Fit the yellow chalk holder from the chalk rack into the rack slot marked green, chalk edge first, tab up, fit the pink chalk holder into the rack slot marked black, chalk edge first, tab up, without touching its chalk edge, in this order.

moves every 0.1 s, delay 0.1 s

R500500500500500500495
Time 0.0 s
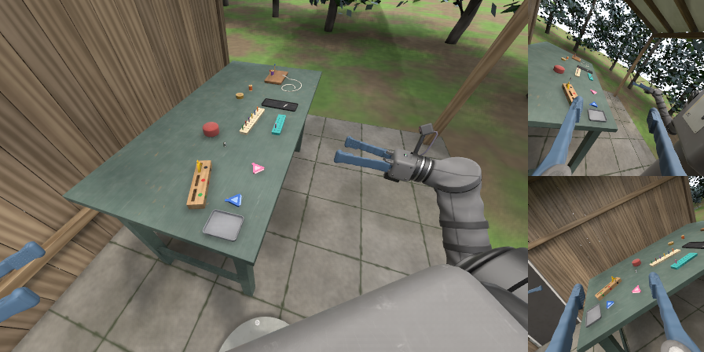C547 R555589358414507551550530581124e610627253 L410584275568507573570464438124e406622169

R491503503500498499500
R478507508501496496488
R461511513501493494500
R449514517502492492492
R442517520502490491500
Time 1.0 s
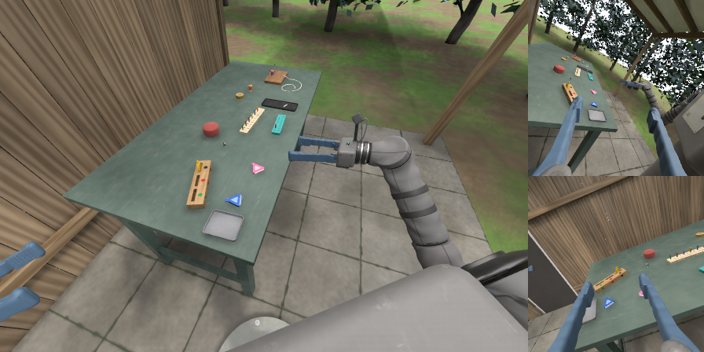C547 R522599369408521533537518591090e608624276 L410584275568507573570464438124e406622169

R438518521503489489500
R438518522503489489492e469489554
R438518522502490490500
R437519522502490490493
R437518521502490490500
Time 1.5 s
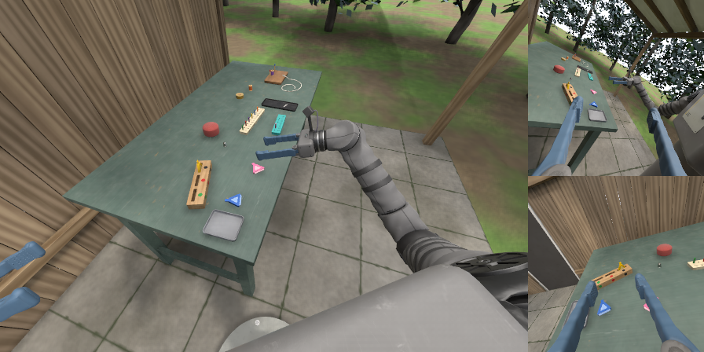C547 R497607378408534520524510596070e598620298 L410584275568507573570464438124e406622169

R437518522503490489493
R437518521503490489500
R437518522503489489493e445477543
R437518522502489489500
R437518522502490489494
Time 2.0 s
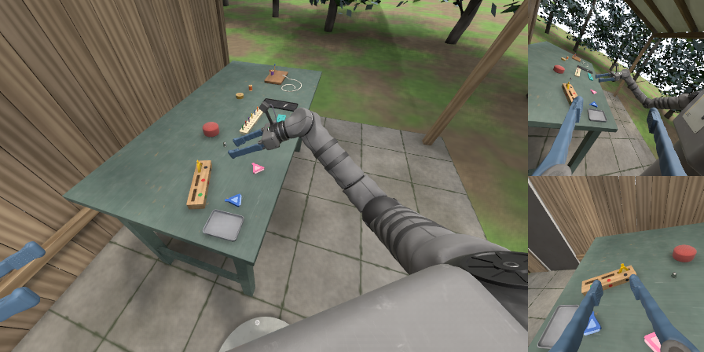C547 R471614386412546507510504599054e579612317 L410584275568507573570464438124e406622169

R437519521503490489500
R438521520503491490496
R442524517503492491500
R449527513502494493500
R461526508501496495500
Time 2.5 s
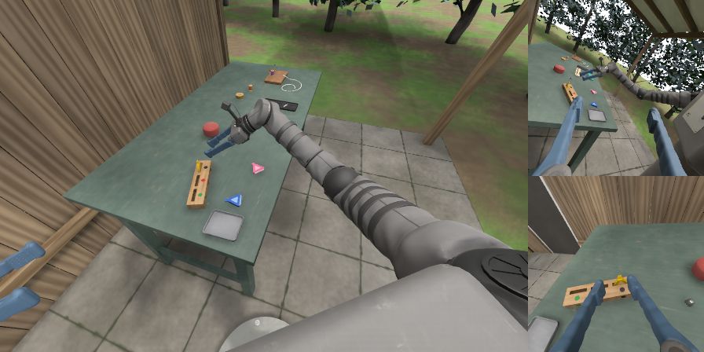C547 R446623395418558497496501600044e553599331 L410584275568507573570464438124e406622169

R474521503
R485514501
R493508500
R496505500
hold
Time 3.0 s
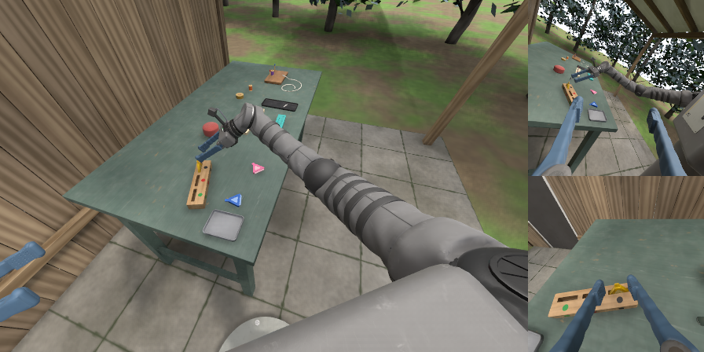C547 R437630396420560495494501600044e539593332 L410584275568507573570464438124e406622169

hold
hold
R499502500501500500492
R495509499
R490518498500500500486
R487522498
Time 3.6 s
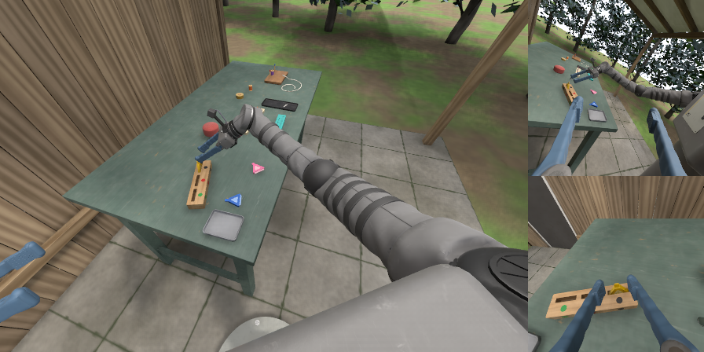C547 R437631396420560495494500600044e538593332 L410584275568507573570464438124e406622169

R486522498500501500500
R490516500
R493511499
hold
R498502500
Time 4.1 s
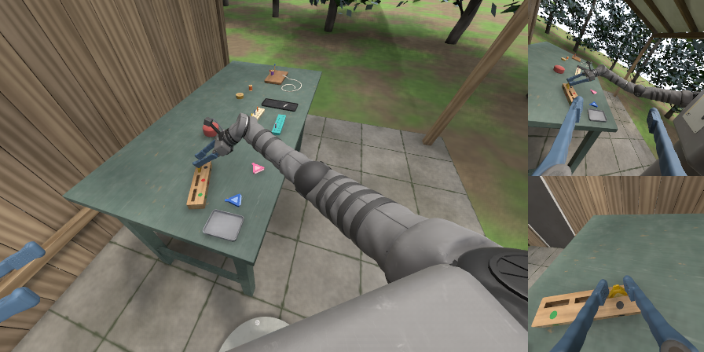C547 R432639395420560496495500600030e532593330 L410584275568507573570464438124e406622169

hold
R500500500500500500470
R500500500
hold
hold
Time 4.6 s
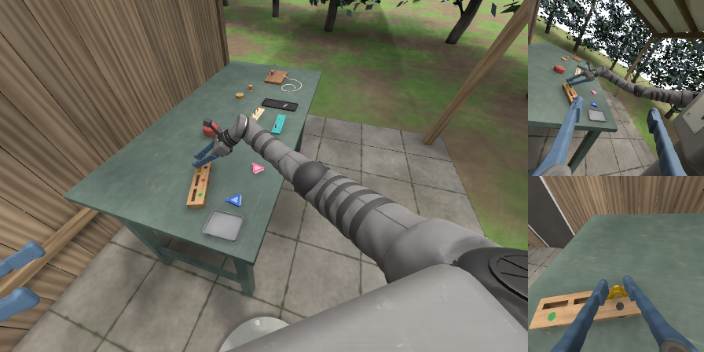C547 R432639395420560496495500600030e532593330 L410584275568507573570464438124e406622169

hold
hold
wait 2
R500489500
R500477499
R501465492e515505502
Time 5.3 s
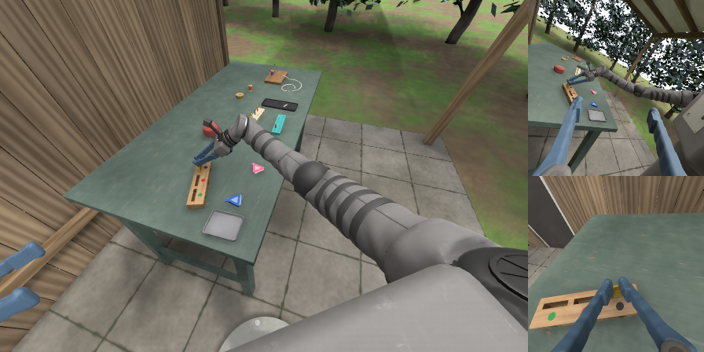C547 R432639395420560496495500600011e532593330 L410584275568507573570464438124e406622169

R501462482
R503471463500500501500
R504483445500499503500
R505494431499499503500
R505500427499499504500e536545472
